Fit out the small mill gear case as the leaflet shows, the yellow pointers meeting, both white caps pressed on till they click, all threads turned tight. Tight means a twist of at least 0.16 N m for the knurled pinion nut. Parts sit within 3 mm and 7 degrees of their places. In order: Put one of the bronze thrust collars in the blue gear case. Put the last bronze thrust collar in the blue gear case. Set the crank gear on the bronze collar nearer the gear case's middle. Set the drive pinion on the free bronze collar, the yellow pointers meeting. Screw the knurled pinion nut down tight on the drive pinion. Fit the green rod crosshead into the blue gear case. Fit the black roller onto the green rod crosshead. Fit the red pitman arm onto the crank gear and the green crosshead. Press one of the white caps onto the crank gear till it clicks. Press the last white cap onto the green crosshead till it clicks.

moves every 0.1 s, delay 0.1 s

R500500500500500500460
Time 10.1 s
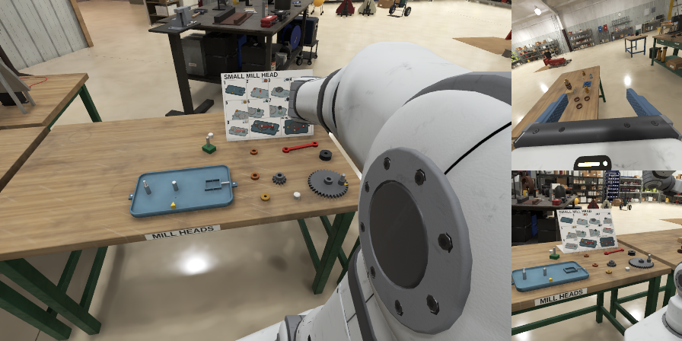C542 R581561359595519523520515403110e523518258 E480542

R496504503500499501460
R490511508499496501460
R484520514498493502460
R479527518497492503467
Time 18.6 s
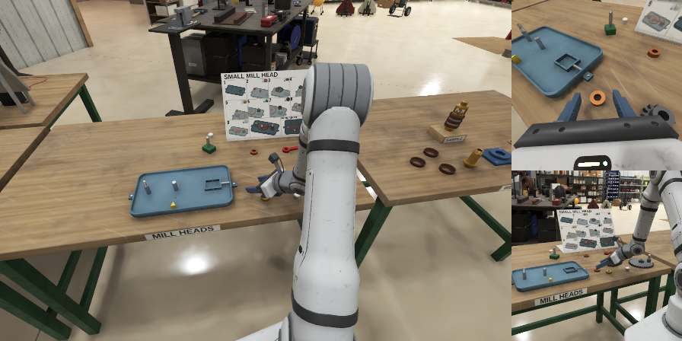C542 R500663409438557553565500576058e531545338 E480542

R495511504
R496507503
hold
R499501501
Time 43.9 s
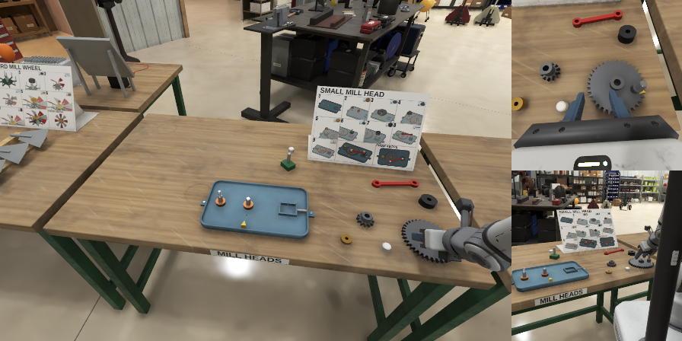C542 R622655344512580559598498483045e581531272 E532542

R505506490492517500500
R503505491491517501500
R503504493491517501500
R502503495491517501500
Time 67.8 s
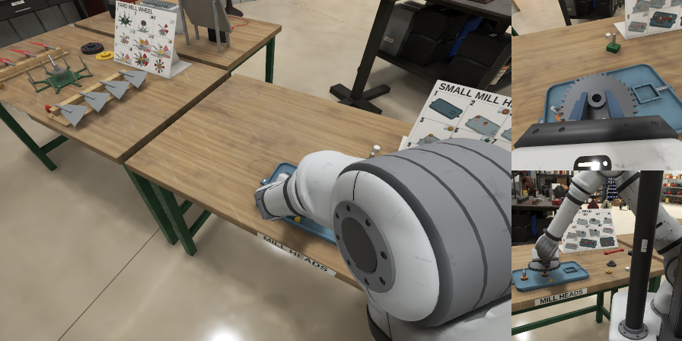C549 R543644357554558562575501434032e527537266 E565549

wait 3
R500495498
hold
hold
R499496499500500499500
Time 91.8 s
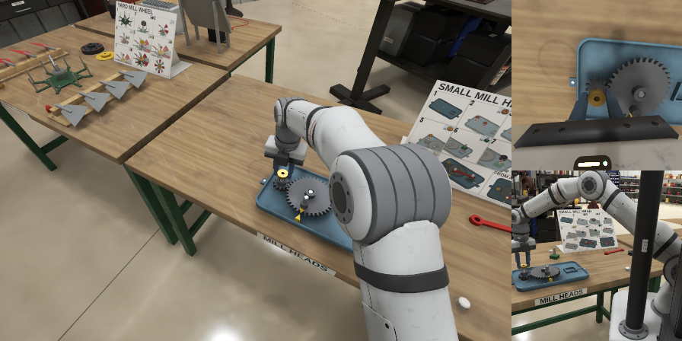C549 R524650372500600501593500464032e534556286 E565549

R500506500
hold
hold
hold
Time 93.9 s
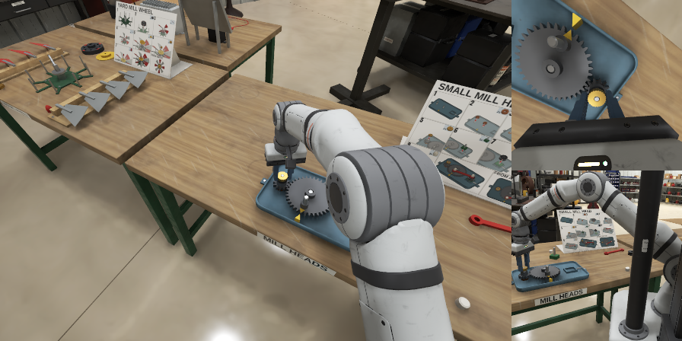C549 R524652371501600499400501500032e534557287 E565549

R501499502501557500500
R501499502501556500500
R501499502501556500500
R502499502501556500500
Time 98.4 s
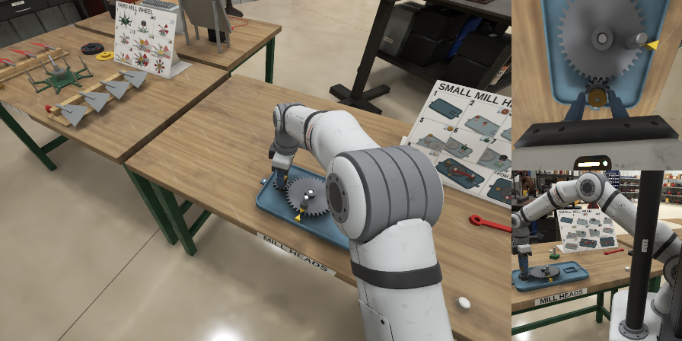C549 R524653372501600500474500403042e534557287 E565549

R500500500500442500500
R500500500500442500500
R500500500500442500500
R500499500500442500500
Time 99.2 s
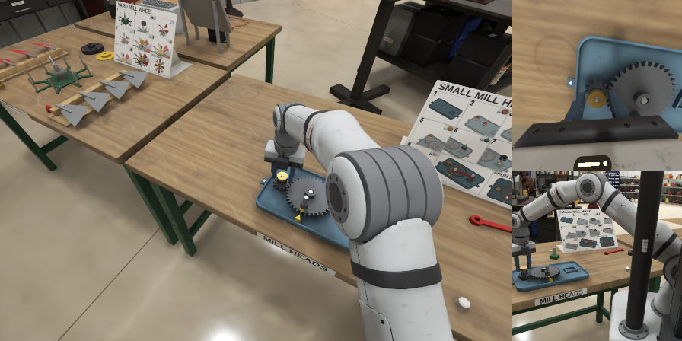C549 R524653372500600500597500477042e534557288 E565549

R500499500500498500500
R500500500500500500485
hold
hold
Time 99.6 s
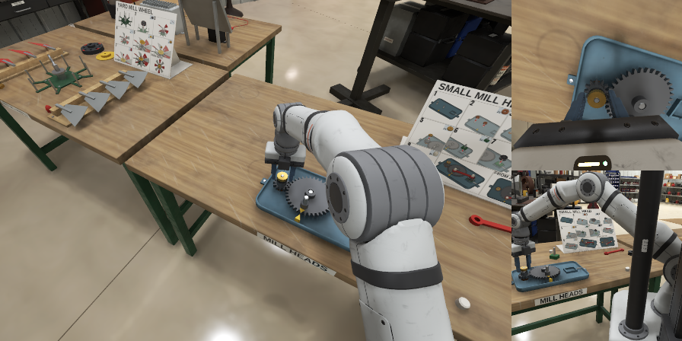C549 R524653372500600501598500482042e534557287 E565549

hold
hold
hold
R500500500500504500493
R500500500500523500504
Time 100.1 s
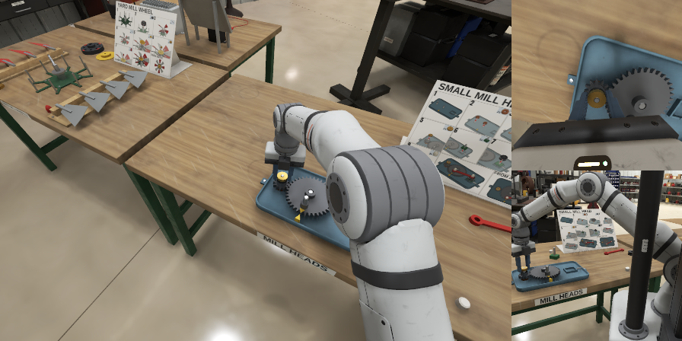C549 R524653372500600501598500482032e534557287 E565549

R500500500500544500500
R500500500500556500500
R500500500500559501500
R500500500500559501500
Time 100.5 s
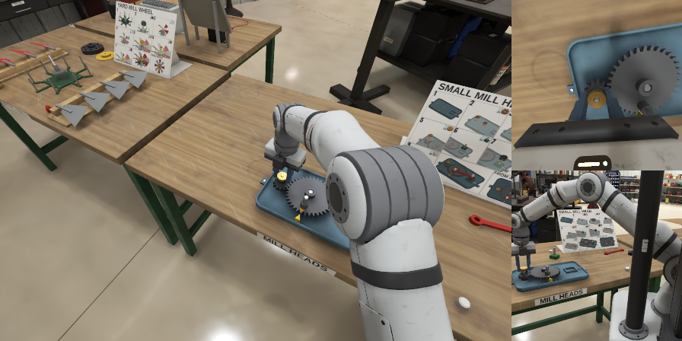C549 R524653372501600500577500436032e534557287 E565549

R500500500500559500500
R499500500500558500500
R499499501500558500500
R499499501500559500500
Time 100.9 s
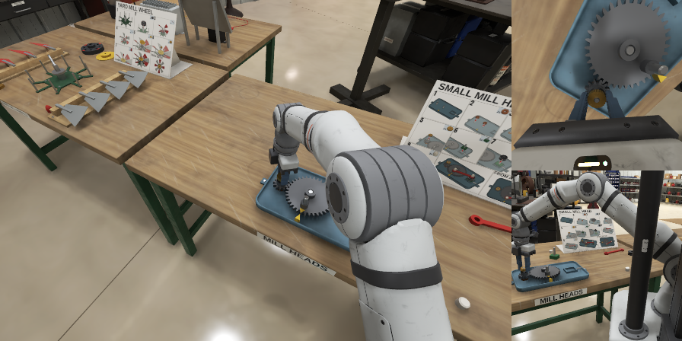C549 R524653372501600500504500400032e534557288 E565549

R499499501501559500500
R499499501501559501500
R499499501501559501500
R500499502500559500500
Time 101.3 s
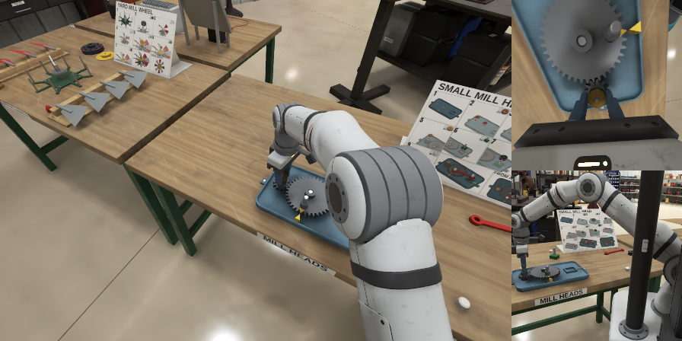C549 R524654372501600500429500430032e534557288 E565549

R500499502500558500500
R500499502501558500500
R500499502501559500500
R500499502501559500500
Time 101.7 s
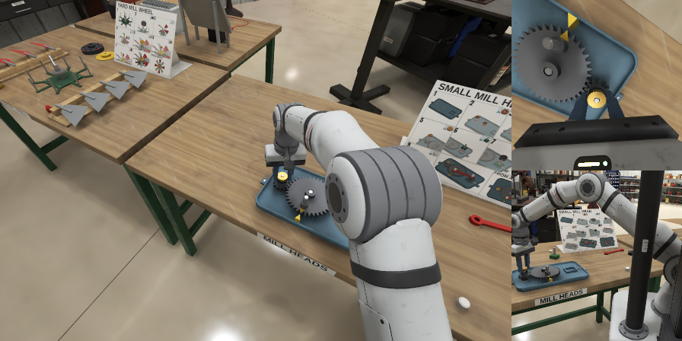C549 R524654371500600499400501505032e534557288 E565549

R501499502501559500500
R501499502501559500500
R501499502501559500500
R501499502500559500500
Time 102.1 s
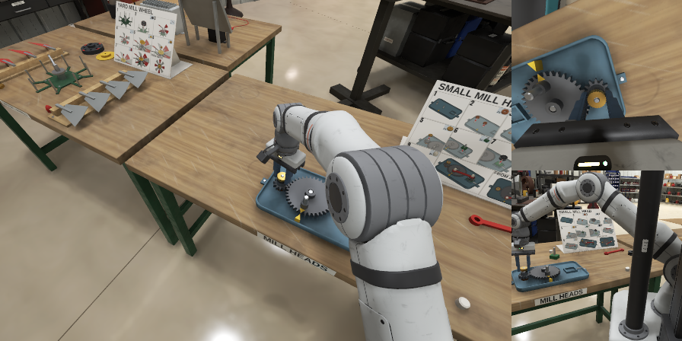C549 R524654372500600499437500578032e534557288 E565549

R501499501500559500500
R501499501501559500500
R501499501500558499500
R501499501500558500500
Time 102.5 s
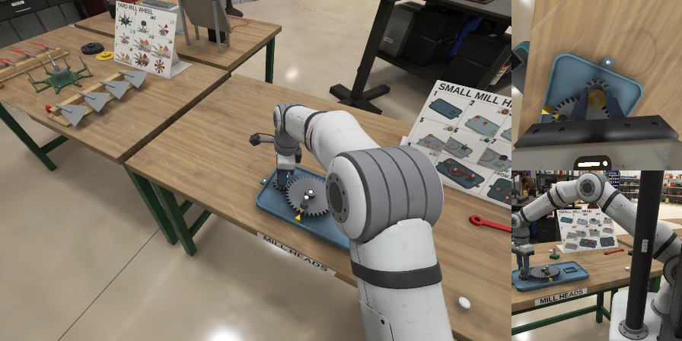C549 R524654372500600500515500599032e534557287 E565549

R501499501500555500500
R501499500500536500500
hold
R501499500500503500500
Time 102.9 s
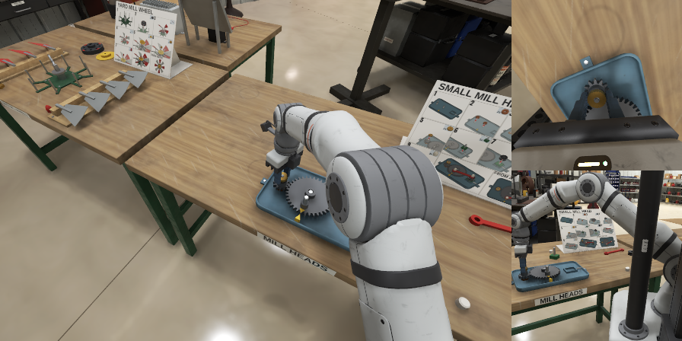C549 R524654372500600500576500565032e534557288 E565549

hold
hold
R501499500500499500510
hold
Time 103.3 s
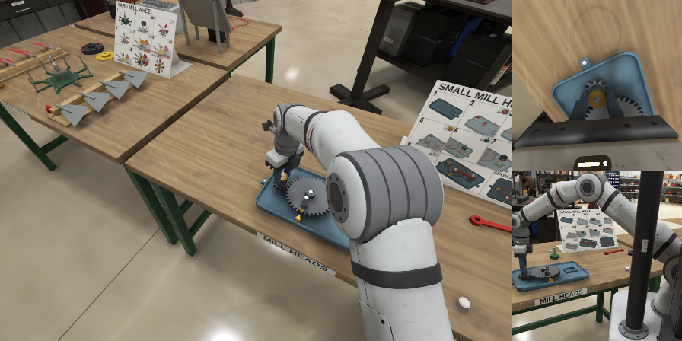C549 R524654372500600500578500563032e534557288 E565549

hold
hold
R500500500500497500500
R500499500500478500500
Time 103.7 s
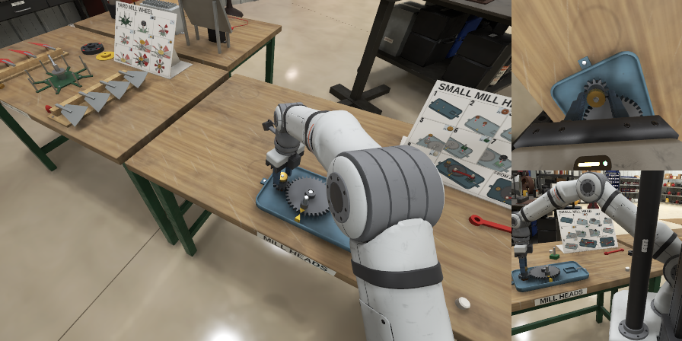C549 R524653372500600500577500564042e534557288 E565549

R500499500500457499500
R500500500500446500500
R500500500500444500500
R500500500500443500500
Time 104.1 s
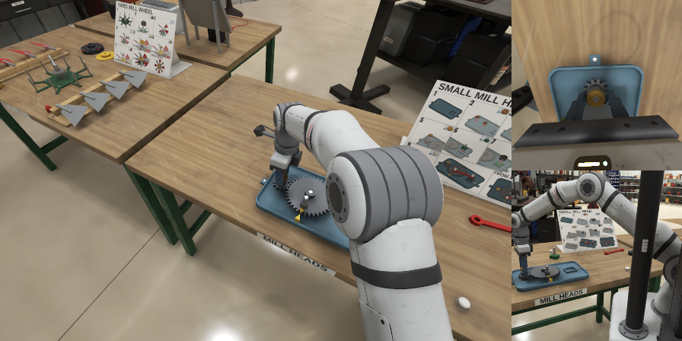C549 R524653372500600500538500593042e534557288 E565549

R500500499500443500500
R500500499500443500500
R500500500500444500500
R500499500500444500500
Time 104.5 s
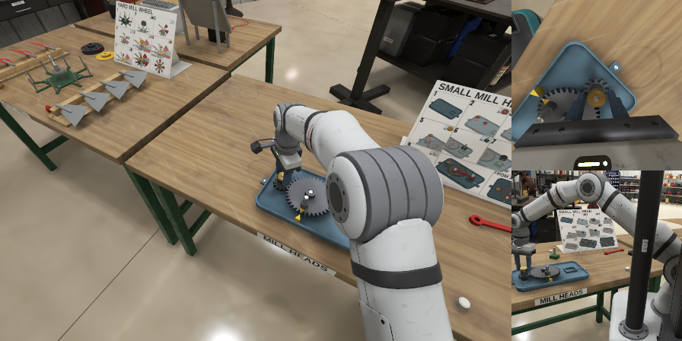C549 R524653372500600500459500591042e534557288 E565549

R500500500500443500500
R500500500500443500500
R500500500500443500500
R500500500500444500500
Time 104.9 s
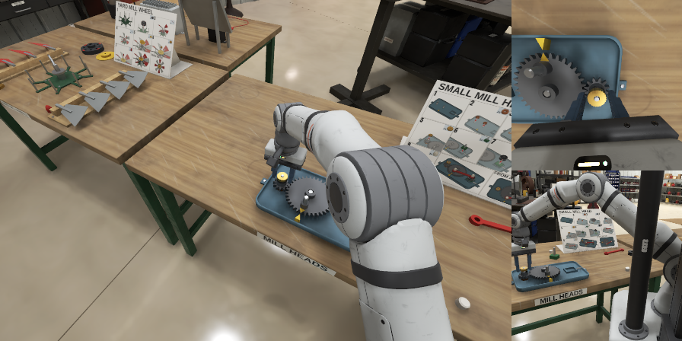C549 R524653372500600500406500534042e534557288 E565549

R500500500500444500500
R500500500500443500500
R500499500500443499500
R500499500500443499500
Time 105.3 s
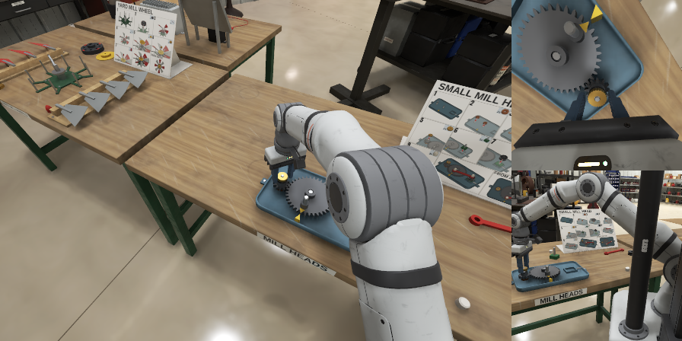C549 R524653372500600500410500456042e534557288 E565549

R500500500500444500500
R500500500500444500500
R500500500500443500500
R500499500500443500500
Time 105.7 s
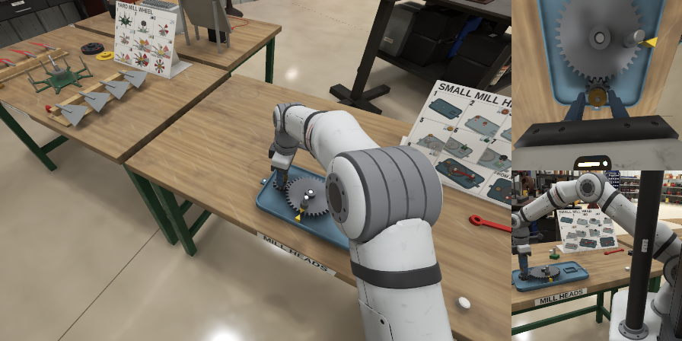C549 R524653372501600500470500405042e534557288 E565549

R500500500500443500500
R500500500500444500500
R500500499500444500500
R500500500500443500500
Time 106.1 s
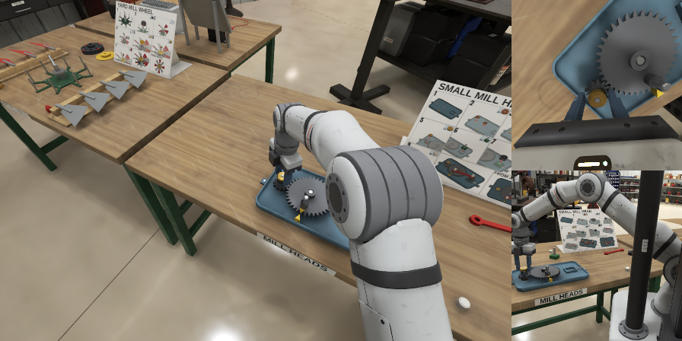C549 R524653372500600500548500412042e534557288 E565549

R500500500500447500500
R500500500500466500500
R500499500500486500500
R500499500
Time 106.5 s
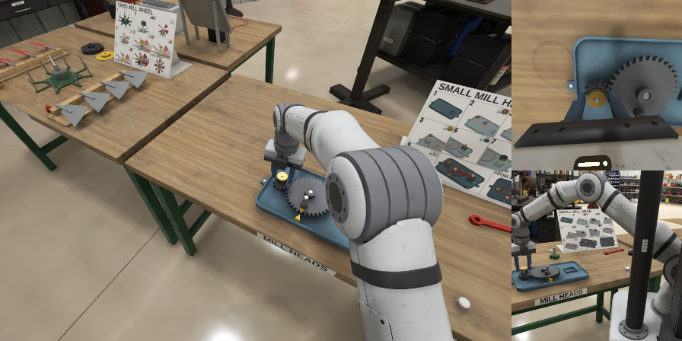C549 R524653372500600500593500463042e534557287 E565549

R500500500500500500485
hold
hold
hold
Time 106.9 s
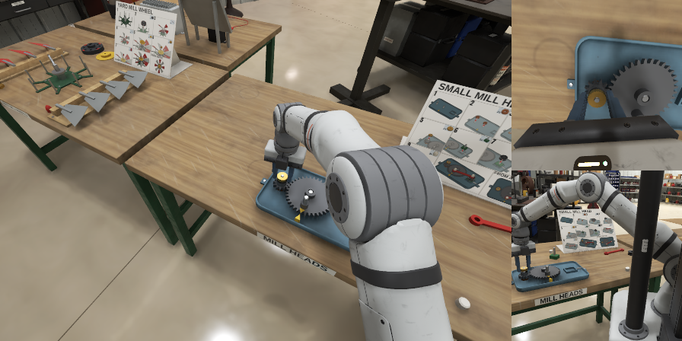C549 R524653372500600500594500465033e534557288 E565549

R500500500500504500500
R500500500500522500493
R500500500500543500504
R500500500500554500500
